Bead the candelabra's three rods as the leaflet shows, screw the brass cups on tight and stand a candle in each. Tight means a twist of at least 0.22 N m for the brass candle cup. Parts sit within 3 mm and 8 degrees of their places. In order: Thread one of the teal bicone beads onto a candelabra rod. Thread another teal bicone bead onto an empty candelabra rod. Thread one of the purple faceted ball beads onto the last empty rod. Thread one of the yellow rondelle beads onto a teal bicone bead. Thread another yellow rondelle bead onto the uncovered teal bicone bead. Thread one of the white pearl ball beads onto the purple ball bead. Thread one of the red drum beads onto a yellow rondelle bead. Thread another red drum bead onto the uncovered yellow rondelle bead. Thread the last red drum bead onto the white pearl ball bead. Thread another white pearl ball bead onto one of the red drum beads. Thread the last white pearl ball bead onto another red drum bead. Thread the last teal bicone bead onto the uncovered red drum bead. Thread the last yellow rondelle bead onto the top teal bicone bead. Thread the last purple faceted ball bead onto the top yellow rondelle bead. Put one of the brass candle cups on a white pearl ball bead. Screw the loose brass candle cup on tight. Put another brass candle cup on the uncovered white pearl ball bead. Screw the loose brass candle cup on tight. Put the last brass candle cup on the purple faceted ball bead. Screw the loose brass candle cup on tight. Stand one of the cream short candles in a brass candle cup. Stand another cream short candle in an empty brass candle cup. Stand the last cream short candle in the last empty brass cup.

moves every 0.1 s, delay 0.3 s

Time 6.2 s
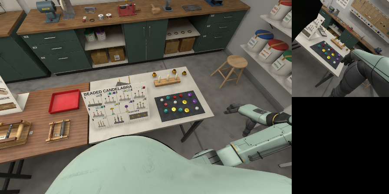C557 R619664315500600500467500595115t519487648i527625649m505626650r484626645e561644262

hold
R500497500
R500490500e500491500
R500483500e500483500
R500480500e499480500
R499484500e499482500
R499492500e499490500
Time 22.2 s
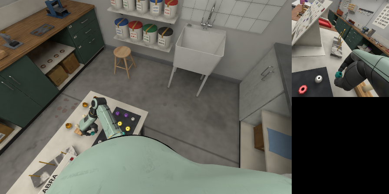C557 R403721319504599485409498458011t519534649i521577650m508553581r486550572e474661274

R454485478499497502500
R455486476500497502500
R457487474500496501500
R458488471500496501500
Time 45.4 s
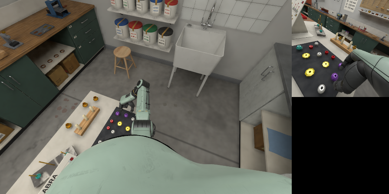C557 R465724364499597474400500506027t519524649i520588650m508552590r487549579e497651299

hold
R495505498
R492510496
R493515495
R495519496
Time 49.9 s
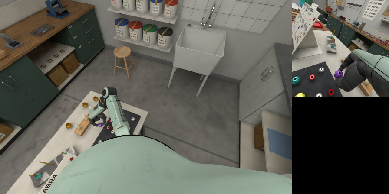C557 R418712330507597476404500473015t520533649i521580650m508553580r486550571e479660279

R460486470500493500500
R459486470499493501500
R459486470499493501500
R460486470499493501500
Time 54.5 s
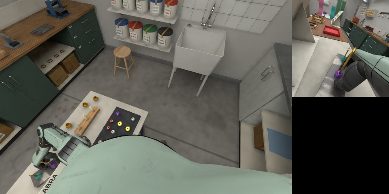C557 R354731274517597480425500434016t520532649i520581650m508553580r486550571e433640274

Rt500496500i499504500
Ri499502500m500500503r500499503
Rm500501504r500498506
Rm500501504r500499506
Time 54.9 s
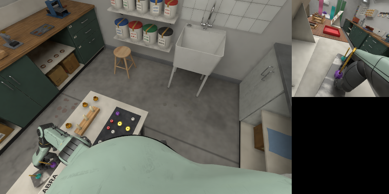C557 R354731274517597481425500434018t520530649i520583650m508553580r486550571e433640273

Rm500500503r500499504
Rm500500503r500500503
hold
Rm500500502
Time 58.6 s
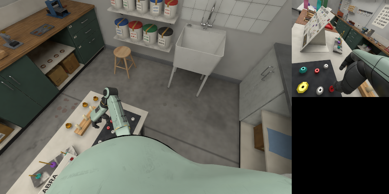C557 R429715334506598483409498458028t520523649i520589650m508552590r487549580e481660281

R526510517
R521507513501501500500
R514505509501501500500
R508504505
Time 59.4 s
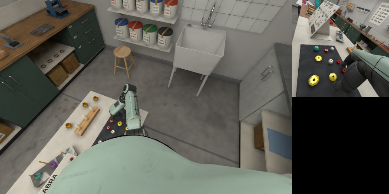C557 R452725349505599485407499463028t520523649i520589650m508552590r487549580e489656290

hold
R498503496
R496508491
R496515491
R497520494
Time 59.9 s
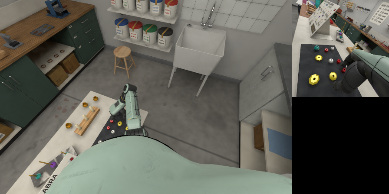C557 R452725349506599485407500463028t520523649i520589650m508552590r487549580e489656290

R498519497
R500517499
R501512500
R500508500
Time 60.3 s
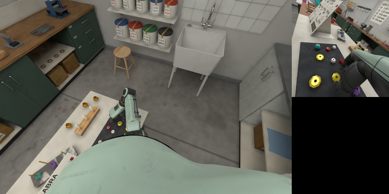C557 R450732346506599485407500463028t520523649i520589650m508552590r487549580e488657288

hold
hold
hold
Rt500503500i500497500
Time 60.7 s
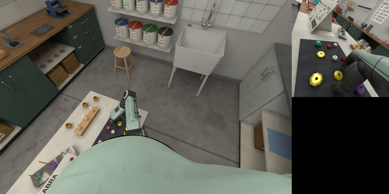C557 R450737345506599485407500463028t520523649i520589650m508552590r487549580e488656289

Rt500506500i500494500
Rt500506500i500494500
Rt500505500i501493500
Rt500504500i501493500
Rt500504500i501493500
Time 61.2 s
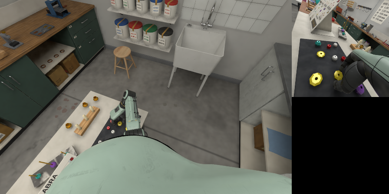C557 R450737345506599485407500463022t520527649i520585650m508552590r487549580e488656289

Rt500502499i500497499
Rt500505499i500494498m500500497r500500497
Rm500499496r500500496
Rt500507499i500494499
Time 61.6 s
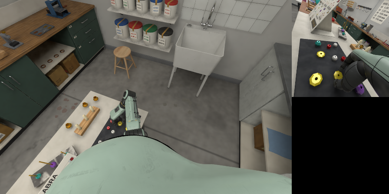C557 R450737345506599485407500463017t520530649i521580651m508552590r487549580e488656289

Rm500500496r500500497
Ri501494499m500500496r500500497
hold
R500499500t501506499m500500497r500501497
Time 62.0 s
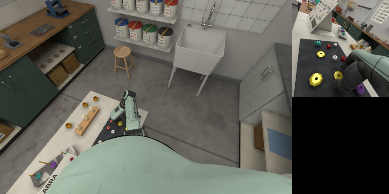C557 R450737345506599485407500463016t519531649i520579650m508552585r487549575e488656289

R500494500
R499487500
R495485499
R489486497
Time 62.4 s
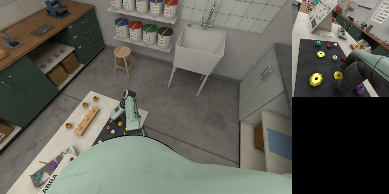C557 R450737345506599485407500463016t519531649i520579650m508552581r487549572e488656289

R479485494500499500500
R470484492500498501500
R461484489500498501500
R455484485500498501500
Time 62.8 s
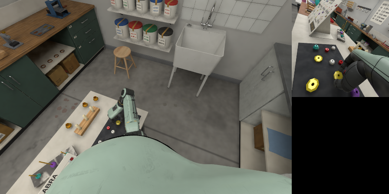C557 R447730345506599486407500463016t520530649i520579650m508552581r487550571e487658287

R453484483500498501500
R453485482500498501500
R453485480500498501500
R453486479500498501500
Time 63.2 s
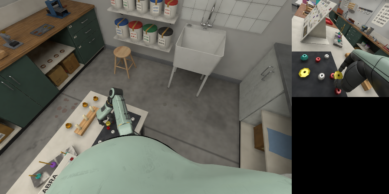C557 R429723339506599486409499459016t520530649i520579650m508552581r487550571e482658284

R453487478500498502500
R453488477500498502500
R454488475500497501500
R455489474500497501500
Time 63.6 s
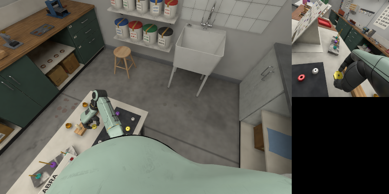C557 R408717330506599487410499456016t520530649i520579650m508552581r487550571e474658282

R456490473500497501500
R457490471500497501500
R458491470500497501500
R458492468500497501500
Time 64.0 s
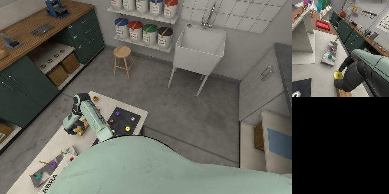C557 R387712319506599487412499452016t520530649i520579650m508552581r487550571e465656280

R459492467500497501500
R461493465500497501500
R462493464500496501500
R463494462499496501500
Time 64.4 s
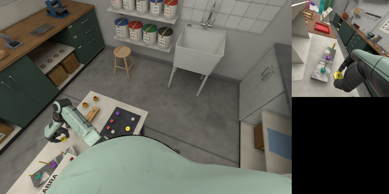C557 R368708305506599488415499448016t520530649i520579650m508552581r487550571e455653277

R465495461499495500500
R468497460500495500500
R473498462500495500500
R478499465499495500500
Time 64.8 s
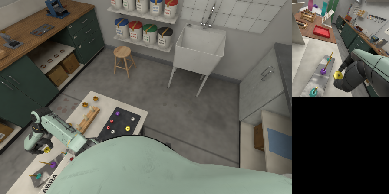C557 R351705288507599488418499443016t520530649i520579650m508552581r487550571e444648273

R483499471499496500500
R489500477500497500500
R493500485500497500500
R497501491
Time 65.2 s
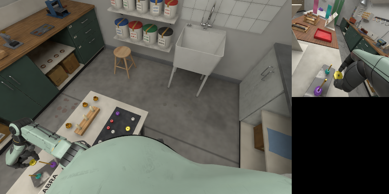C557 R339704272509599488423499436016t520530649i520579650m508552581r487550571e434643269

R499500496
R500500499
hold
hold
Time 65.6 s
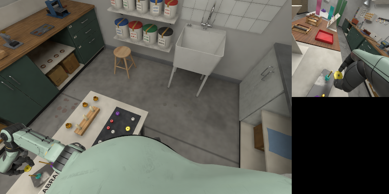C557 R337705265510599488425500433016t520530649i520579650m508552581r487550571e430640266

hold
R502500493
R503501486
R504505483
R503508484
R502509490
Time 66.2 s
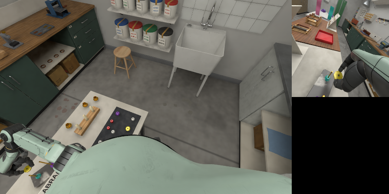C557 R337705263510599488425500434016t520530649i520579650m508552581r487550571e432642264

R501508497
R500508500
R500507500
R501507500
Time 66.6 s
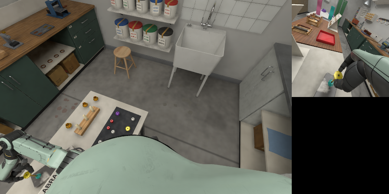C556 R338708258510599489425500434016t520530649i520579650m508552581r487550571e433644262

R501509500
R500515500
R500520500
R500522500
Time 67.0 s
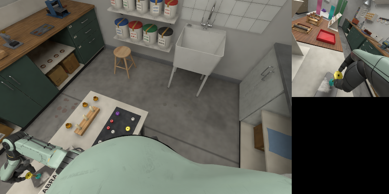C557 R338711258510599488425500434016t520531649i520579650m508552581r487550571e433644262

R500521501500500500500
R501516500
R501509500t501505499i500496499m500501499
R500504500t500501500i500499500m500501500
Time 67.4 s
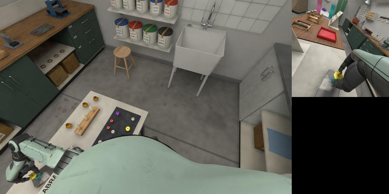C557 R338721257510599488425500433016t520531649i520579650m508552581r487550571e430641263

Rt500499500i501500500m500499500
Ri500501500m500499501
Rt500499500
Rt500499500i499501500
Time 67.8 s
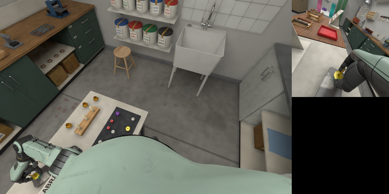C557 R338724258510599488425500433017t519531649i520580651m508553580r487550571e428640263

Rt500497500i499503500
Rt500495500i499506500m500500502r500499502
Rt500497500m500499504r500499505
Rt500499500i500502500m500499504r500499506
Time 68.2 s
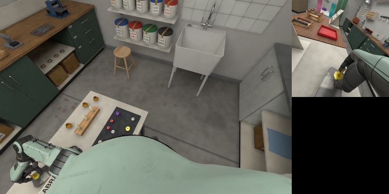C557 R338724258510599488425500433018t519529649i520581651m508552581r487550571e429640263

Rm500500503r500500505
Ri500499499m500500503r500500503
Rr500500502
Rm500501502
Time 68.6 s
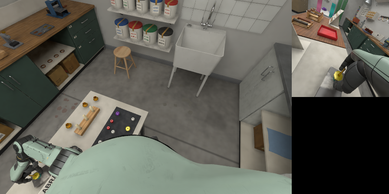C557 R338724258510599488425500433024t519525649i519587651m508551585r487548576e429640263

Rm499501502
hold
Rm500501502
R500499500m500501501
R500492500
R501484500t500498500i500502500
R501475500i500503500
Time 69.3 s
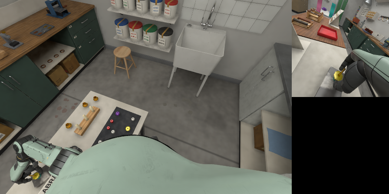C557 R338724258510599488425500433024t519525649i520587650m508552589r487548579e429640263

R500467500i500502500
R501458501
R503453503
R509456507499503500500
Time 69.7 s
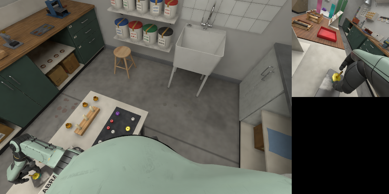C557 R338718258510599488425500434027t519524649i520588650m508552590r487548579e432643262

R515461511498505501500
R525471516498506501500
R533480521498507501500
R540491525498507501500
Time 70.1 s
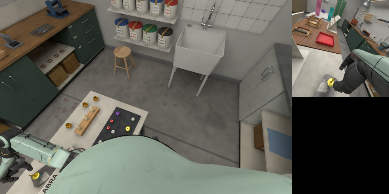C557 R340698259509599488424499435028t519524649i520589650m508552590r487548579e436647262

R544499527498507500500
R545506527499507500500
R545510527499507500500
R546512526499507499500
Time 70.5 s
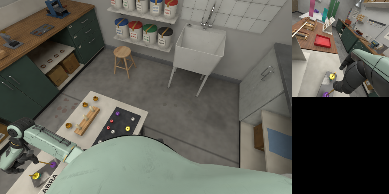C557 R354689268504599485417495444028t519524649i520589650m508552590r487548579e449655263

R546514525500506499500
R544516524500506500500
R544517524500506499500
R545517524500505499500
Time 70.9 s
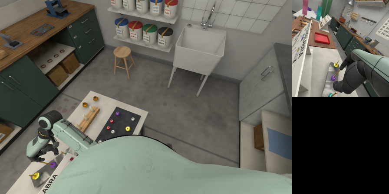C557 R374692280501599483412493454028t519524649i520589650m508552590r487548579e466662261

R545518523500505499500
R544519522500505498500
R544519523501505498500
R544519523501505499500
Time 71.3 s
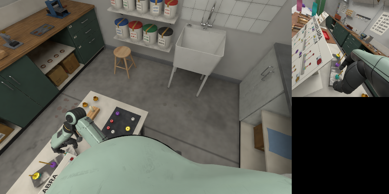C557 R393699290499599483408493462028t519524649i520589650m508552590r487548579e479666258

R545520522500505498500
R545521521500506498500
R544520522501506498500
R544520521501505497500
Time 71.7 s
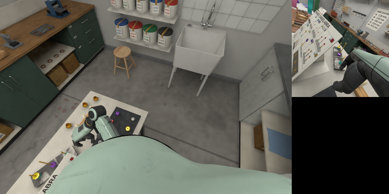C557 R413707300498599483405493470028t519524649i520589650m508552590r487548579e488668253

R543520520501505497500
R539519519501505497500
R534517516501505497500
R528514513501504497500
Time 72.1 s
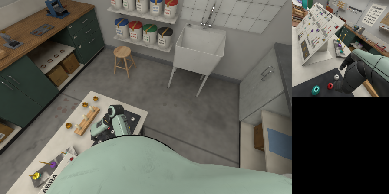C557 R433715310499599483402495478028t519524649i520589650m508552590r487548579e493669251

R522511510500503498500
R514508507500502498500
R508506504
R504503502
